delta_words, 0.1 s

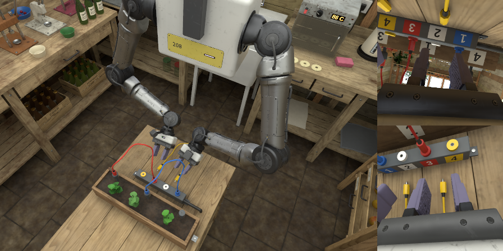R -94 997 590, -32 60 -73, -89 8 46, 36. L 8 1001 527, -52 62 -59, 78 7 -62, 36. Base. Camera 1085, 3 79 61, 100 -4 0

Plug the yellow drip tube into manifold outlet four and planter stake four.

R right 4 down 13 near 4 tipaway 1 ccw 4 tipleft 4 L left 2 down 9 near 1 tipnear 3 cw 4 tipright 3 B500500500
